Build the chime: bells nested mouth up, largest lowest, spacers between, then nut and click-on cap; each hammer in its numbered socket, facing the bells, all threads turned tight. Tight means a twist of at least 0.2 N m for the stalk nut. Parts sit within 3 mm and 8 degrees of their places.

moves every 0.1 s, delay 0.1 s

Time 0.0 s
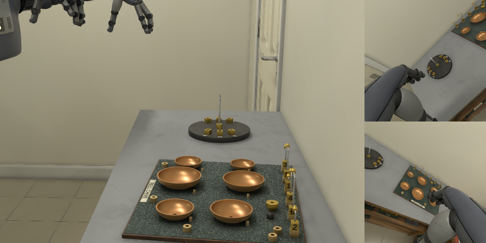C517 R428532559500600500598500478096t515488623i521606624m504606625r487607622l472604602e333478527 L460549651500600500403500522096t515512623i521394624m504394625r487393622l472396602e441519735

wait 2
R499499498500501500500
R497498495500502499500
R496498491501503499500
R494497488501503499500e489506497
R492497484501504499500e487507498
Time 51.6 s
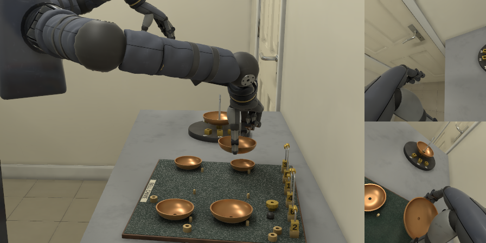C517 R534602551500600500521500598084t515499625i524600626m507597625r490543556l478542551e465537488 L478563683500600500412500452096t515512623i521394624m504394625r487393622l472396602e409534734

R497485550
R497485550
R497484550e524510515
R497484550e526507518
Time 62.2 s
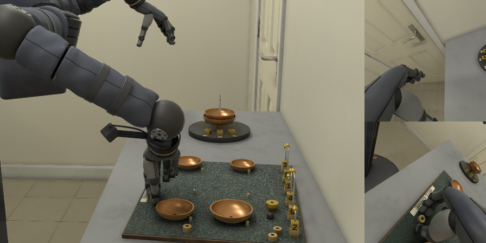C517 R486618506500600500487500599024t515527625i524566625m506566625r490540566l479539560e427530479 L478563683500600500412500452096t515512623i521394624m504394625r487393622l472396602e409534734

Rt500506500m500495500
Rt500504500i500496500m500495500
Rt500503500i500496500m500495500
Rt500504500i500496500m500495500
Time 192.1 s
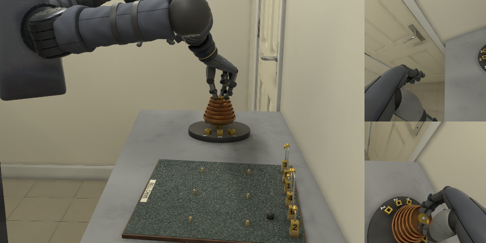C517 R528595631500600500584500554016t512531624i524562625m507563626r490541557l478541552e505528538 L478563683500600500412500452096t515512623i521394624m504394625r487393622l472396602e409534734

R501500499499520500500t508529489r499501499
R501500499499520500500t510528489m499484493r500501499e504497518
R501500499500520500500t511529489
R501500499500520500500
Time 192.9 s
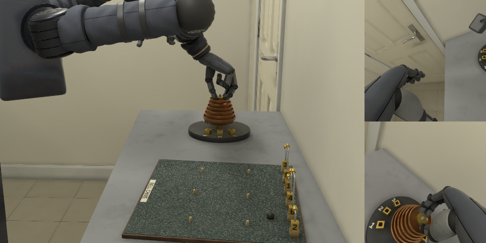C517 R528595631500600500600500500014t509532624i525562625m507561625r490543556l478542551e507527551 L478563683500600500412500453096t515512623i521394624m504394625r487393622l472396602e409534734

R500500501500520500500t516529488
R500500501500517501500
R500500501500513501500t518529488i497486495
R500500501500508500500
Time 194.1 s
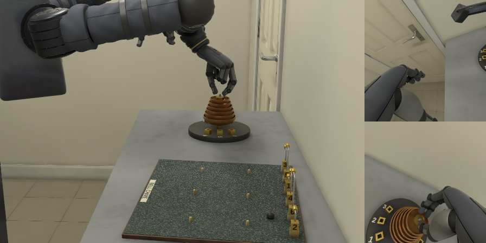C517 R528591631500600500595500470016t512531624i525562625m507563625r490543556l478542551e508525560 L478563683500600500412500452096t515512623i521394624m504394625r487393622l472396602e409534734

R500500500500492500500t502496500i499503500r500498506l501498506
R500503500499483500500t503499500r500499504
R500504499499473500500i499501500l500500502
R500504499500465500500r500500502l500500502e497503468
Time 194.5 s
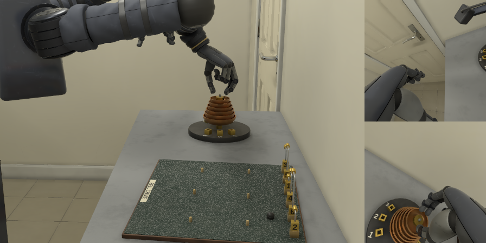C517 R528591631500600499599500487025t514527624i524566625m507566625r490541561l479539556e508525557 L478563683500600500412500452096t515512623i521394624m504394625r487393622l472396602e409534734

R500504499500461500500e495503464
R499505500500462500500r500500502l500499502e494504466
R500505500501469500500r500500502l500500502e494505473
R500505500501477500500r500500502
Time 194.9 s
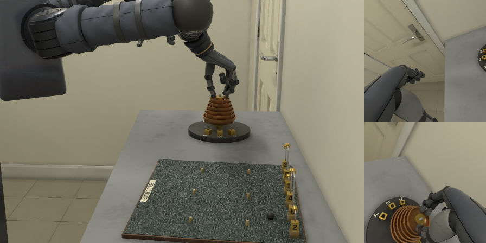C517 R528593631500600499592500540025t515527624i523567625m507567625r490541563l478539558e506527543 L478563683500600500412500452096t515512623i521394624m504394625r487393622l472396602e409534734

R500505500500487500500r500500502
R500504500r500499501
Rr500499501
hold
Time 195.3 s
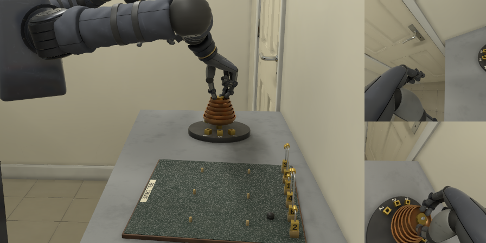C517 R528595631500600500584500554025t515527624i523567625m507566625r490540566l478539560e505528538 L478563683500600500412500452096t515512623i521394624m504394625r487393622l472396602e409534734

Rm499501501
hold
Rt500504500i500497500m500497500
R500501500t500505500i500496500m500495500
R500501500
Rt500499500i500496500m500501500
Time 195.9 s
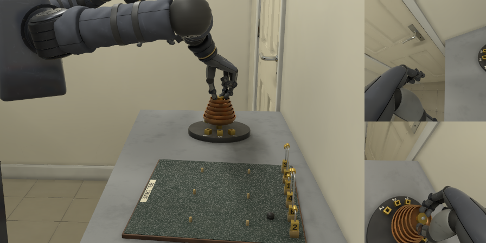C517 R528595631500600500584500554020t515529625i524564625m506563626r490540566l478539560e505528538 L478563683500600500412500452096t515512623i521394624m504394625r487393622l472396602e409534734

Rt501507498i500498499m500497498
Rt502519494i499493498m500491496r500501498l501500498
Rt503528490i498489496m499487495r500500497
Rt502522492i498491497m499490496r500500497l501500497
Rt502521493m500490496r500500497
Rr500500497l501500498
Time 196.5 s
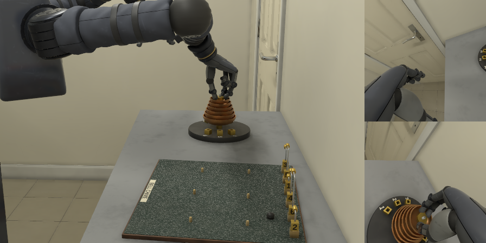C517 R528595631500600500584500554016t515532624i523563625m505562625r490540563l479539557e505528538 L478563683500600500412500452096t515512623i521394624m504394625r487393622l472396602e409534734

R501500500500501500500r500500497l500500498
R500500500500505500500
R500500500500509500500i499491497r500500497l500500498
R500500500500514500500
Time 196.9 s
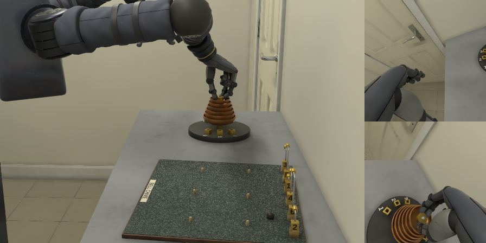C517 R528595631500600500587500550017t515531624i523563625m506563625r490540560l479539554e505528539 L478563683500600500412500452096t515512623i521394624m504394625r487393622l472396602e409534734

R500500500500519500500r500501498l500501498
R501500500500521500500t504524491i498490497m499488495
R501500500500522500500t506527489i498489496m499486494r499501499l500501499e504497519
R501500499500522500500t508529488i498488496m499484493r499501499l500501499
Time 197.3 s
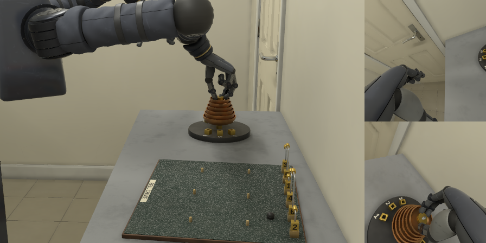C517 R528595631500600500597500525016t511532624i524562625m507563625r490541557l479540552e507529545 L478563683500600500412500452096t515512623i521394624m504394625r487393622l472396602e409534734

R501500499500522500500
R501500499500522500500t511529488r500501499l500501499
R500500498500521500500t513529488r500502499e502499519
R500500500500517500500
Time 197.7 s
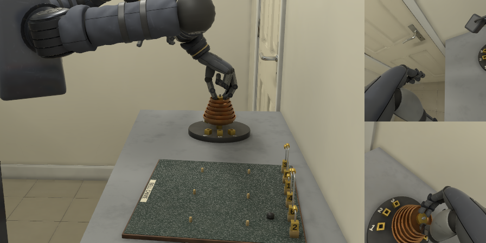C517 R528595631500600500600500494014t508533623i524561625m507562625r490542556l478542551e508528553 L478563683500600500412500452096t515512623i521394624m504394625r487393622l472396602e409534734

R500500501500512500500t515528488i497487495 L500500500
R500500501500507500500
hold
Rt517528488
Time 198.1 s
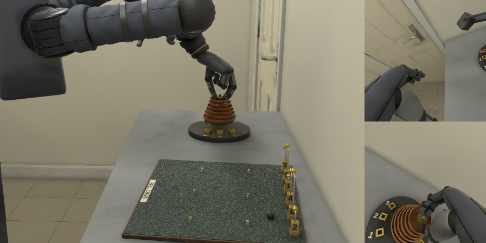C517 R528595631500600500598500479013t508534623i525562625m507562625r490543556l478542551e508528557 L478563683500600500412500453096t515512623i521394624m504394625r487393622l472396602e409534734

hold
Rt513522492i497489496m499489495
Rt505507499i499496499m500496499
Rt500499500i500501500m500501500
R500501501t500498500i500502500m500502500
Rt501498500i500504500m500503500
Rt502498500i500504500m500503500
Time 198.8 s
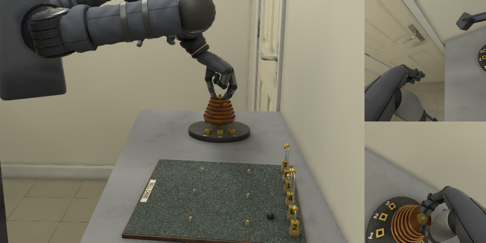C517 R528595631500600500598500479018t506531623i525563625m507563625r490543556l478542551e508528558 L478563683500600500412500452096t515512623i521394624m504394625r487393622l472396602e409534734

Rt502498500m500503500
hold
Ri500503500m500502500
Rt500499500
Ri501504501m500503501
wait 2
R501498500
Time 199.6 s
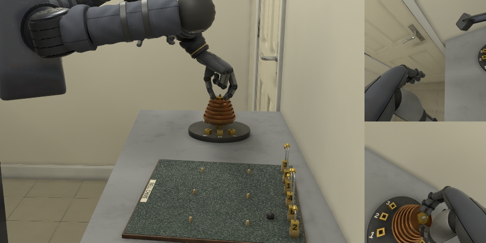C517 R528595631500600500598500479022t508529623i525566625m507566625r490543556l478542551e508528558 L478563683500600500412500452096t515512623i521394624m504394625r487393622l472396602e409534734

R501494500
R501489499i501503501
R500487500t500499500i500500501m500499500r500499501l500500501
R500490500t503499501i499497500r500498504l501498503
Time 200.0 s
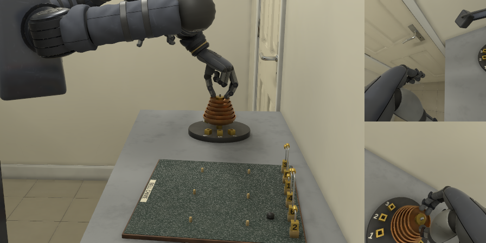C517 R528593631500600500598500479025t508528623i526569625m507568625r490543556l478542551e508527557 L478563683500600500412500452096t515512623i521394624m504394625r487393622l472396602e409534734

R500496500500498500500t505499501r500499503l501497504
R500502500500490500500t505499501i499498499r500499506l500499504e499499491
R500507500500482500500t504499501l500499503
R500509499500477500500i499500500
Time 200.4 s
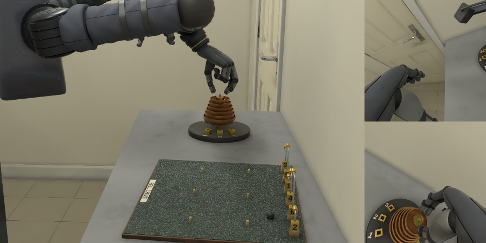C517 R528591631500600500599500485025t513527624i525566625m507567625r490541560l478540555e508526556 L478563683500600500412500452096t515512623i521394624m504394625r487393622l472396602e409534734

R499509499500478500500t501500500r500500502l501500502
R499508500500486500500r500500502l501500502
R500505501r500500502
R500502501l500500502
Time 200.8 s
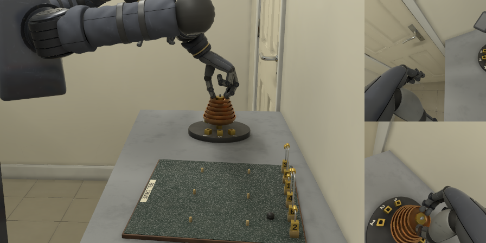C517 R528594631500600500599500513025t515527624i524567625m507567625r490541564l479539558e507528549 L478563682500600500412500452096t515512623i521394624m504394625r487393622l472396602e409534734

Rr500499501l500500501e500498501
Rm499502500
hold
Rt500504500i500496500m500497501
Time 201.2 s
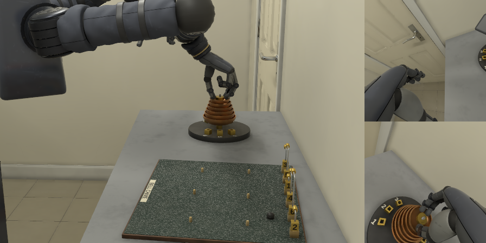C517 R528595631500600500599500513024t515527624i524566625m507566625r490540566l479539559e507528549 L478563683500600500412500453096t515512623i521394624m504394625r487393622l472396602e409534734

Ri500495500m500497501
R501501500t500504500i500495500m500496500
Rt501505499i500498499
Rt502518494i499493497m500493496r500501498l500500498
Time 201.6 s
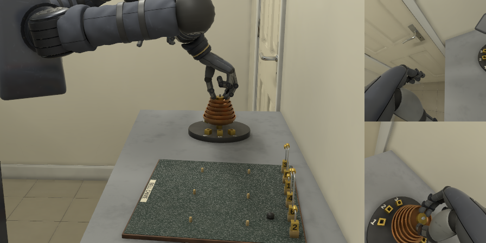C517 R528595631500600500599500513020t515529625i524563626m506564626r490540566l479539559e507528549 L478563683500600500412500452096t515512623i521394624m504394625r487393622l472396602e409534734

Rt503529489i498488495m500488494r500500497l501500497
Rt503530487i498486495m499487494r500500497
R500500500r500500497l501501497
Ri497486495r500500497
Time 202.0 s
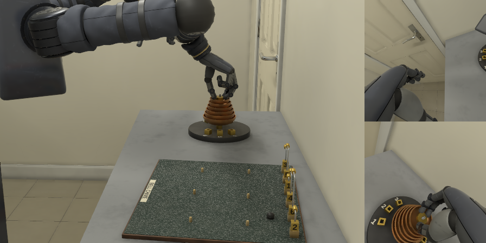C517 R528595631500600500599500513016t516531624i524562625m506562624r490540563l479539557e507528549 L478563683500600500412500452096t515512623i521394624m504394625r487393622l472396602e409534734

R501500500500502500500t502528488r500500497l500500498
R501500500500505500500r500500497l500500498
R501500500500508500500
R501500499500511500500i498485495r500501497l500501498
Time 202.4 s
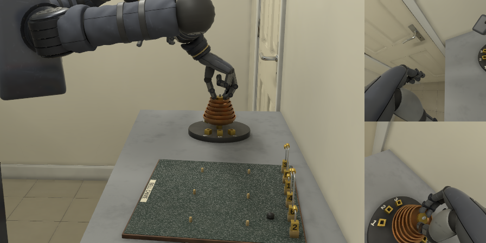C517 R528595631500600500600500509016t514532624i523563625m505562624r490540559l479540554e507528550 L478563683500600500412500452096t515512623i521394624m504394625r487393622l472396602e409534734

R501500499500512500500
R501500499500512500500
R501500499500510500500t506528488i498486495m500487494r499501499l500501499e500496511
R501500498500507500500
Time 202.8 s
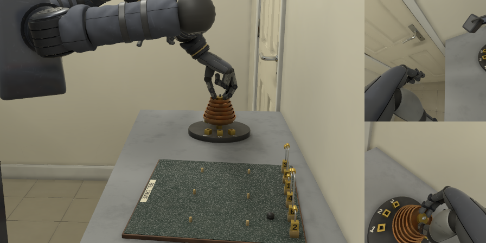C517 R528595632500600500600500492015t512532623i524561625m505563625r490541557l478541552e508529554 L478563683500600500412500452096t515512623i521394624m504394625r487393622l472396602e409534734

R500500498499504500500
Rr500502499
hold
hold
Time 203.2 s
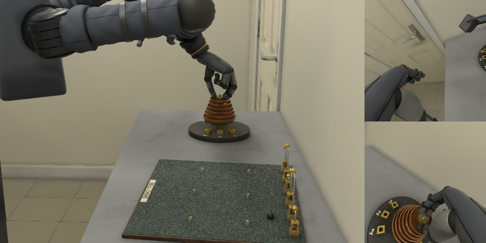C517 R528595632500600500599500488015t512532623i524561625m505563625r490543556l478542551e508527556 L478563683500600500412500452096t515512623i521394624m504394625r487393622l472396602e409534734

Rt514527489m500486494
Rt515527489
hold
Rt512528488m500487494
Rm500488495
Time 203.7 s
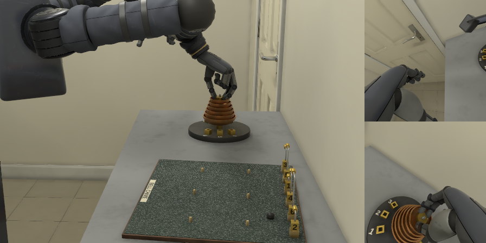C517 R528595631500600500599500488016t517531624i525561625m505562624r490543556l478542551e508527556 L478563683500600500412500453096t515512623i521394624m504394625r487393622l472396602e409534734

Rt509528488
Rt506525490m500489495
R499501498
Rt504506497
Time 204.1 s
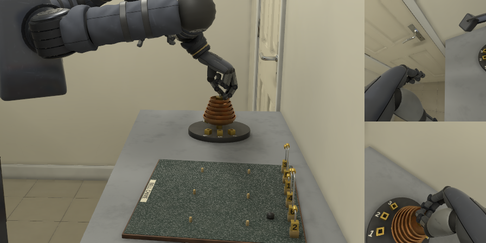C517 R529595632501600500599499487000t529551616i524558624m505559624r490543556l478542551e508528556 L479563683500600500412500452096t515512623i521394624m504394625r487393622l472396602e409534734

Rt503506497
hold
hold
Rt500503498i499493497m500495497
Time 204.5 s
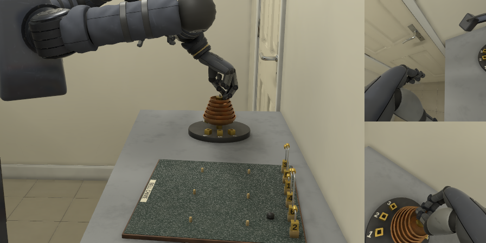C517 R529595631501600500599499487000t533554616i523557624m505558623r490543556l478542551e508528556 L479563683500600500412500452096t515512623i521394624m504394625r487393622l472396602e409534734

R495497500t500501499i500498499m500498499
R495495500t500499500i500501500m500501500
R496493500t500497501i500502500m500502500
R497490500t500496501i499502500m500502500
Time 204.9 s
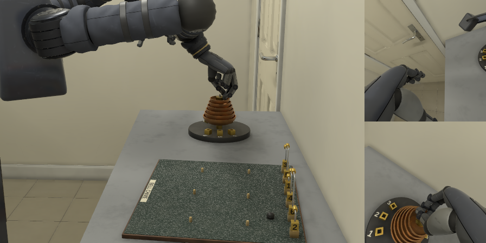C517 R529595631500600499599500487000t533553615i524560624m505560624r490543556l478542551e508527556 L479563683500600500412500452096t515512623i521394624m504394625r487393622l472396602e409534734

R499489500t500495501i500503500m500504500
R500491500t492486506i500504501m500504501r500498504l501498502
R500495500500499500500t488483507i500504501m500504501r500499503l501498505
R500498500500494500500t487484506i500503501m501503501r500498506l500499504
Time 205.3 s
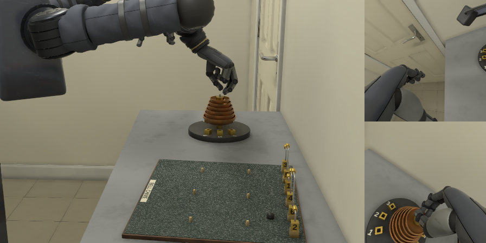C517 R528591631500600500599500487002t531546618i524563624m505563624r490543557l478541552e507526555 L478563683500600500412500452096t515512623i521394624m504394625r487393622l472396602e409534734

R500500500500487500500t491489503m501502501r500499504l500499503
R500501500500478500500t494494501i500501500r500500504l500500502
R500501500500472501500i500501500r500500502
R500501499500469500500t498498500r500500502l501500502e495502471
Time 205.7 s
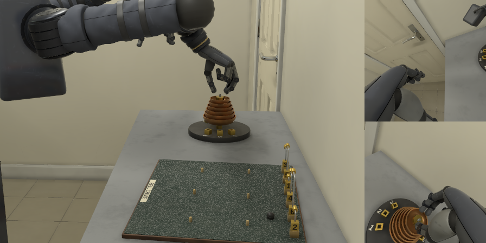C517 R528590631500600499600500506022t517529624i524566625m506566625r490541563l478539556e507526550 L478563683500600500412500452096t515512623i521394624m504394625r487393622l472396602e409534734

R500501499501469500500r500500502
R499500500501475500500r500500502l500500502
R499501500500482500500r500499501
R500500500500490500500r500499501l500500501
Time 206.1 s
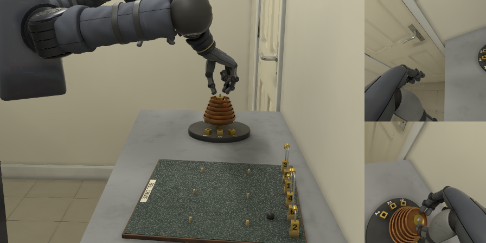C517 R528591631500600500589500546024t515527624i524566625m506567625r490541565l479539559e505528539 L478563683500600500412500452096t515512623i521394624m504394625r487393622l472396602e409534734

hold
hold
R500500500
hold
R500503500
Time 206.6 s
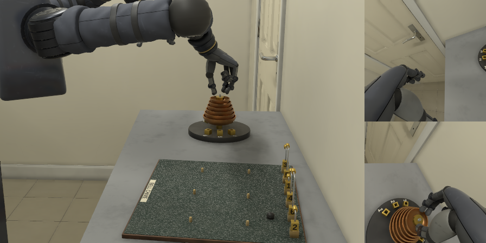C517 R528591631500600500584500554024t515527624i524566625m506567625r490540566l478539560e505528538 L478563683500600500412500452096t515512623i521394624m504394625r487393622l472396602e409534734

R500506500
R500508500
R499508500
R499506500
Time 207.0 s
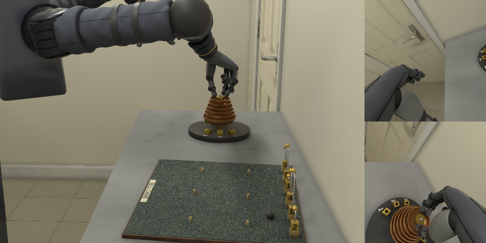C517 R528593631500600500584500554024t515527624i524566625m506567625r490540566l478539560e505529538 L478563683500600500412500452096t515512623i521394624m504394625r487393622l472396602e409534734

R500504500
R500502500
hold
hold
hold
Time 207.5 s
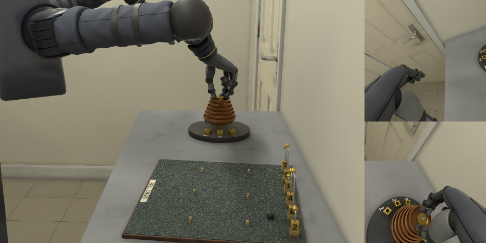C517 R528595631500600500584500554024t515528624i524566625m506566625r490540566l478539560e505530538 L478563683500600500412500452096t515512623i521394624m504394625r487393622l472396602e409534734

Rt500502500i500497500m500497500
Rt500503500i500496500m500496500
R500501500i500496500m500496500
Rt500498500i500496500m500501500
Rt500510498i499496499m500496498r500500499l501500499
Rt502522493i498491497m499490496r500500497l501500497
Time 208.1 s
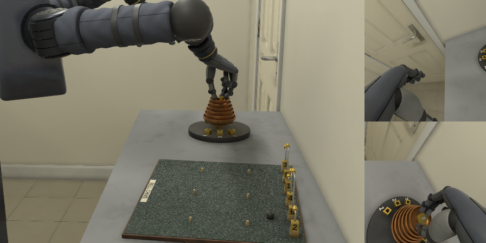C517 R528595631500600500584500554020t515528624i524563626m507564625r490540566l478539560e505530538 L478563683500600500412500452096t515512623i521394624m504394625r487393622l472396602e409534734

Rt502523493m499489496
Rt502520494i499491497m499491497r500500497l501500497
Rt502520493i499490496m500490496r500500497
Rr500500497l500500498
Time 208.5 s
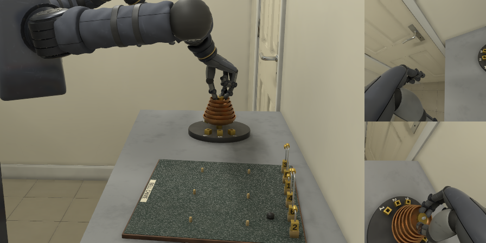C517 R528595631500600500584500554017t516531624i524562625m506563625r490540562l479539556e505530538 L478563683500600500412500452096t515512623i521394624m504394625r487393622l472396602e409534734

Ri498490497r500500497l500500498
hold
Rt501520493r500501497l500501498
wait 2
Rt502520493l500500499
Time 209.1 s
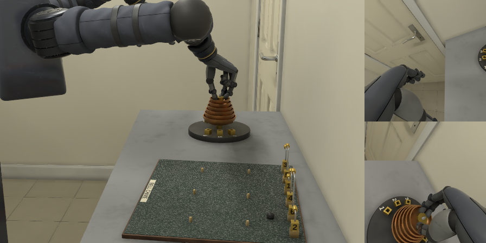C517 R528595631500600500584500554017t516531624i523562625m506563625r490541558l479540552e505530538 L478563683500600500412500452096t515512623i521394624m504394625r487393622l472396602e409534734

hold
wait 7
R500500500500503500500
R500500500500506500500e501496505
R500500500500510500500
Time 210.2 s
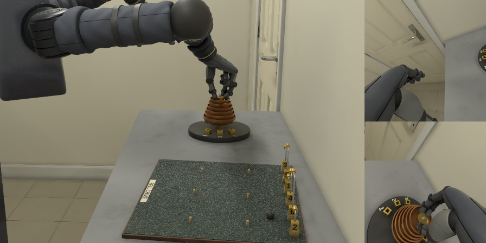C517 R528595631500600500586500551017t516531624i523562625m506563625r490541557l478540552e505530538 L478563683500600500412500452096t515512623i521394624m504394625r487393622l472396602e409534734

R500500500500513500500
R501500500500515500500
R501500500500515500500
R501500499500515500500
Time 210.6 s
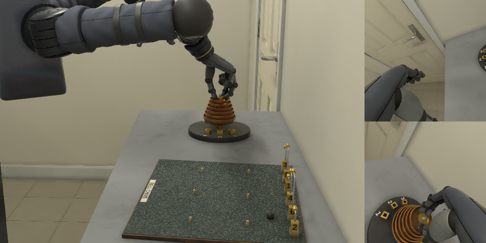C517 R528595631500600500594500534016t513531624i523561625m506563625r490541557l478540552e506529542 L478563683500600500412500452096t515512623i521394624m504394625r487393622l472396602e409534734

R501500499500515500500
R500501499500512500500
R500501499500509500500e501496509
R501500498499505500500
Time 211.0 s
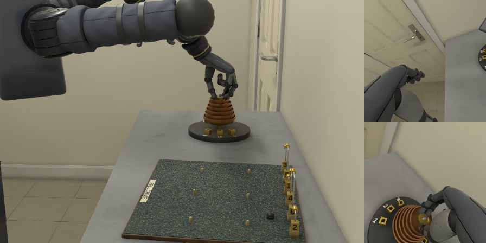C517 R528595632500600501599500517016t510531623i524561625m507564625r490541557l478540552e507530547 L478563683500600500412500452096t515512623i521394624m504394625r487393622l472396602e409534734

R501500498
hold
R501501498500501500500
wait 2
Rt514519494
Rt515519494
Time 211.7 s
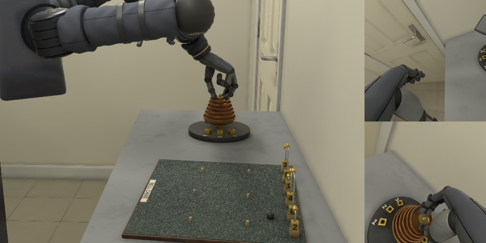C517 R528595632500600500599500514016t510531623i524561625m507564625r490541557l478540552e507528549 L478563683500600500412500452096t515512623i521394624m504394625r487393622l472396602e409534734

Rt515519494
hold
Rt507517494
Rt500511496i499494498m499491497
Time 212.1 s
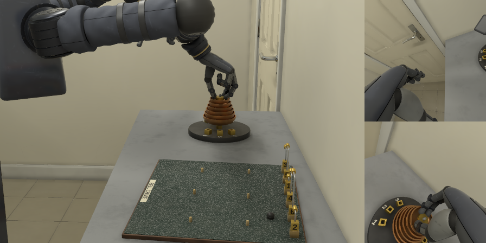C517 R528595632500600500599500514012t524534623i523559625m507563625r490541557l478540552e507528549 L478563683500600500412500452096t515512623i521394624m504394625r487393622l472396602e409534734

R499500496
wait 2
R499500496t496504499i499496499m500494498
R499499496t499501500i500499500m500498500
R499496496t500499500i500501500m500501500
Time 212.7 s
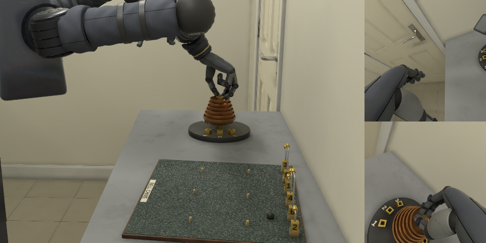C517 R528595632500600500599500513005t528540621i523558625m506562625r490541557l478540552e507528549 L478563683500600500412500452096t515512623i521394624m504394625r487393622l472396602e409534734

R499494496t500498500i500502500m500502500
R499490497t499497500i500502499m500503499
R499489499
R499491501t496496501i500503500r500500502l500500502
